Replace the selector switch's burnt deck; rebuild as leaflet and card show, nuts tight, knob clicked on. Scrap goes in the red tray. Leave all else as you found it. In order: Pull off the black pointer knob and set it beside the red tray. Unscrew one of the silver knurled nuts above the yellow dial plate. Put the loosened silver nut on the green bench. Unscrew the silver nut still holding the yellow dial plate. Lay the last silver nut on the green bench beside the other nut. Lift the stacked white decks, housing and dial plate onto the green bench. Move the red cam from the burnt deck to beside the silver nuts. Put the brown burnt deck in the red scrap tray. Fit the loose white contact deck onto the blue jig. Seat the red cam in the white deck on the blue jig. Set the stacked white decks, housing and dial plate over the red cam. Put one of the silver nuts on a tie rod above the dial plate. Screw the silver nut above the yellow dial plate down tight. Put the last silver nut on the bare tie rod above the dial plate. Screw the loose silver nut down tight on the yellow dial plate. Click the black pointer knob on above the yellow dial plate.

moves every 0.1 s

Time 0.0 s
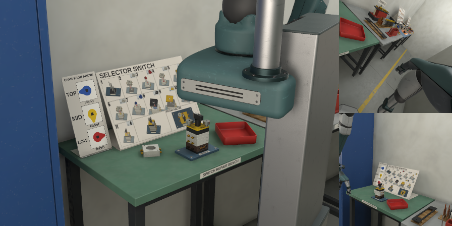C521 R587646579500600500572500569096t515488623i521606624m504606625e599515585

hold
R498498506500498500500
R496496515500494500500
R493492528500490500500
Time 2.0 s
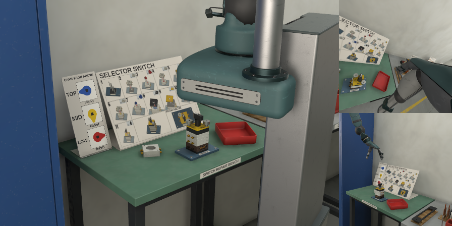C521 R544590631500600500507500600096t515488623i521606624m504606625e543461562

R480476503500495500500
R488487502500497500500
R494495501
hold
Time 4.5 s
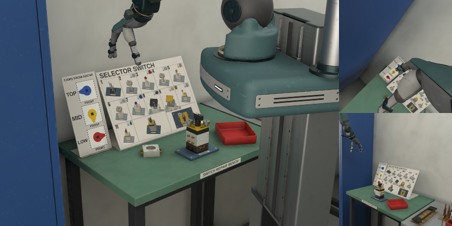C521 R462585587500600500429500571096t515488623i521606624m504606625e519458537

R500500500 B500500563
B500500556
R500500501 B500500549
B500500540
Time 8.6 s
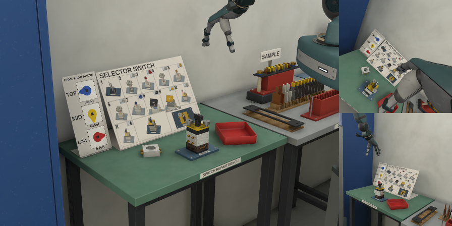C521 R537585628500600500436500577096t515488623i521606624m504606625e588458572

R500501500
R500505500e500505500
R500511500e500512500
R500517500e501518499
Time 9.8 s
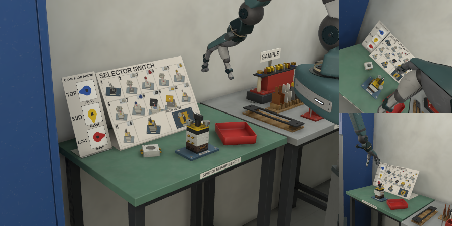C521 R537608628500600500436500577096t515488623i521606624m504606625e587479574

R500520500e501521499
R500520500e500521500
R500521500e500521501
R500521500e500521500
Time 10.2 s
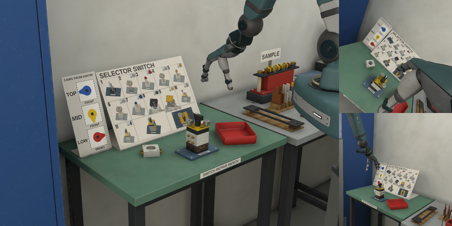C521 R537617628500600500436500577096t515488623i521606624m504606625e587488573

R500520500e501521499
R500520500e501521499
R500521500e500521500
R500521500e500521500
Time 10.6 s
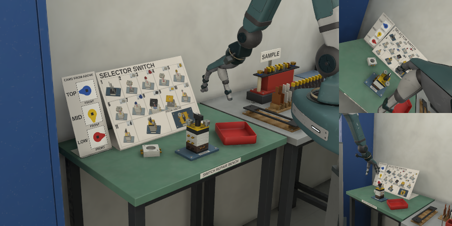C521 R537626628500600500436500577096t515488623i521606624m504606625e587497573

R500520500e501520499
R500516500e503519497
R500511500e504515495
R500505500e503508497
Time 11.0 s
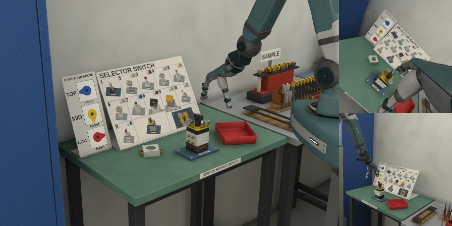C521 R537632628500600500436500577096t515488623i521606624m504606625e588505572

hold
hold
hold
hold
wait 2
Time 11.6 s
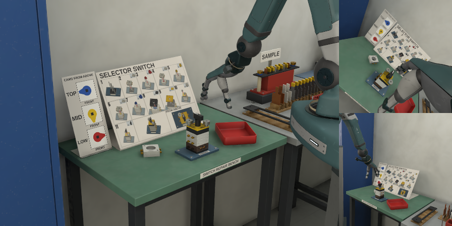C521 R537632628500600500436500577096t515488623i522605624m505606625e588505572

Ri501500500m501500500
Ri502500500
Ri502500500m502500500
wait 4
R496505507t500503501i500496501m500496500
R490511515500501500500t500511501i500485501m500488500
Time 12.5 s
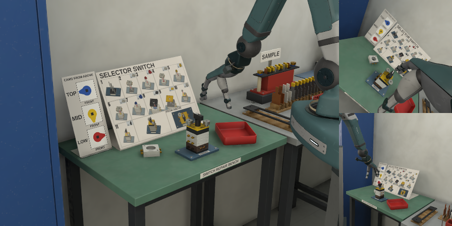C521 R536633629500600500436500577096t515488623i523604625m506605625e588506573

R483519524t500511501m500488500
R479524531500501500500t500512500i501489500m500488500
R477527533500501500500t500511500i501490500m500488500
R478528531500502501500t500512500i500496500m500489500
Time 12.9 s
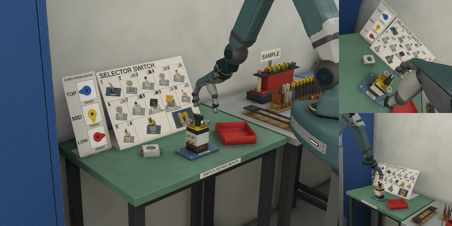C521 R528642641500600499437501578069t515504624i524587626m506589625e577514586

R485525522t500506500i500496500m500495500
R492521513t500504500i500497500m500497500
R497517505t500503500m500498500
R499513501t501513499i499493500m500492499
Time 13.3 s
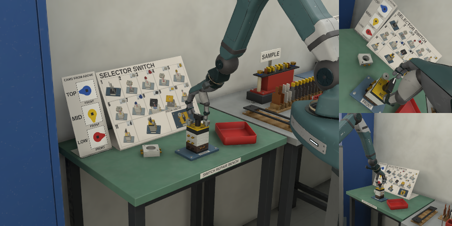C521 R524652648500600499438500579056t515511624i524582626m506583625e571522595

R500507500t500504500i500498500m500497500
R500503500t500497500i500501500m500501500
hold
hold
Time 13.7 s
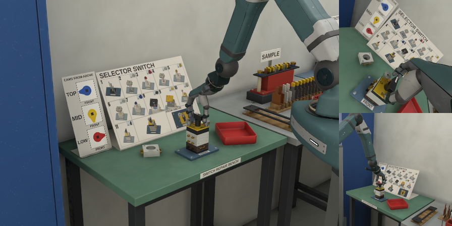C521 R523654648499600500438500579053t515513624i524581626m506581625e570523596

R500499499
R501499499t500506500i500494500m500494500
R501499499t500512500i500488500m500488500
Rt500512500i500488500m500488500
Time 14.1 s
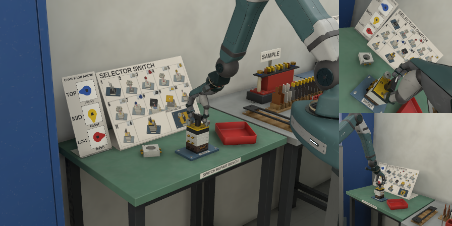C521 R524654647499600500438500579043t515517625i524576626m506575625e570523596

Rt500511500i500488500m500488500
Rt500503499i500497499m500499499
Rt501513497i499493498m500497498
Rt502520495i498491497m500494497
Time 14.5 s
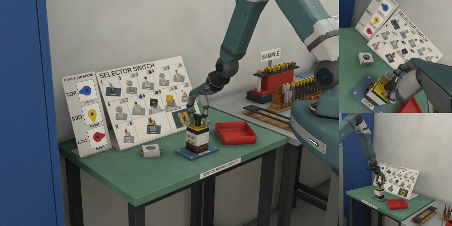C521 R524654647499600500438500579034t515521624i525570626m506570625e570523596

R500498500
R500495500t502520495i498488497m500491497
R499494501t502521494i498487497m500490497
R499492501t502524493i498486496m500489496
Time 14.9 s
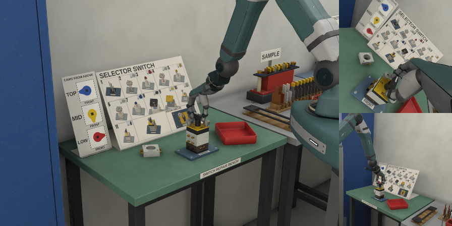C521 R524653647500600499438500578031t515522624i524569625m506569625e570522595

R500490500t503527491i498485496m500488496
R501492500t503529491
Rt503525492i497487496m500490496
R500500500t502519495i497490497m500492497
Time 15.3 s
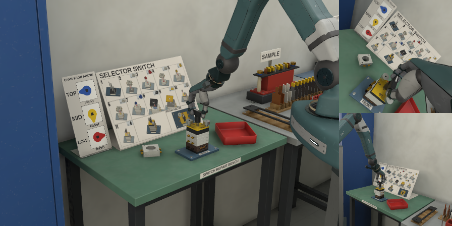C521 R524650647499600500438500579030t515523624i525569625m506568625e572521594

hold
hold
R500496500t501518496
R500492500t501515497i499491498m500494498
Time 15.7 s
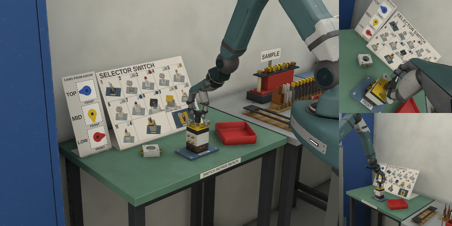C521 R524650647499600500438500579031t516523624i524569625m506568625e572520593

R500493500t501513497i499492498
Rt501512498i499493499m501496499
Rt501511498i498494499
Rt501510498
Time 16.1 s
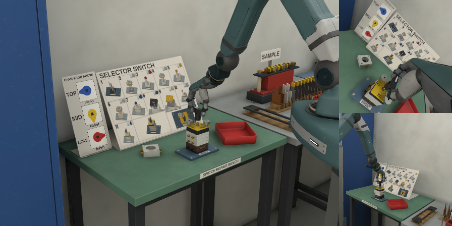C521 R524648647499600500438500579032t515522624i525570626m506569625e573519593

R501500501t501510498m500496499
R503499507500501500500t501509498m500497499
R505499516500503500500i499494499
R510505528500505500500
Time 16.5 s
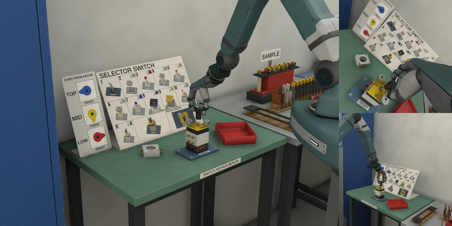C521 R525648650499600500440500580032t516522624i524570626m506569625e573520594

R514513538500507500500
R516520544500508500500
R516524544500508500500t500510498m501496499
R515530540500507500500t500511498i498493499
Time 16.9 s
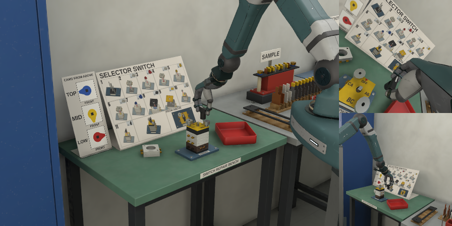C521 R531655667500600499449500586032t516522624i525570626m506569625e573528605

R513537533500506500500t501512497i498493498m500495498
R510541523
R506541513501502500500
R503532505t501512498m501495499
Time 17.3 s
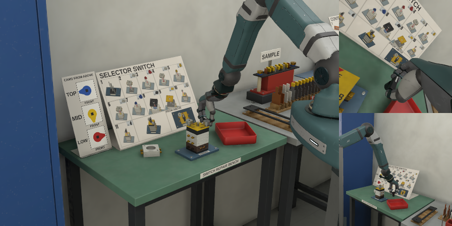C521 R535672678500600499454501589032t516522624i524570625m506569625e572542616

R502523501
R501515500t501510498m501496499
R500511500t500506499i499496499m500498499
R500509500t500502500i500499500m500499500
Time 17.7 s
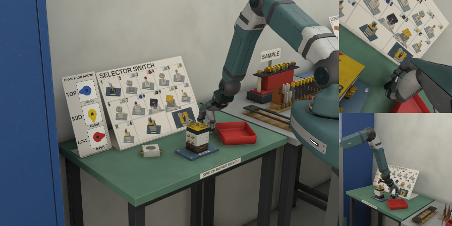C521 R535680678500600499454500589032t515522624i524570625m506569625e570548619

R500509500t500499500i500501500m500501500
R501508499t500498500i500504500m500504500
Rt500496500i500505500m500506500
Rt500489500i500513500m500514500
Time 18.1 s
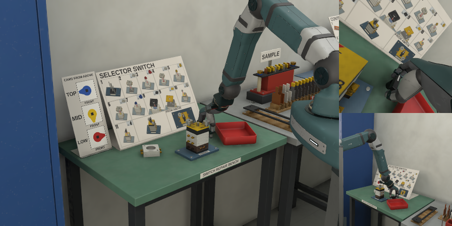C521 R535682678500600500454500589039t515519624i524573625m506572625e570550620

Rt500491500
hold
Ri499502500
hold
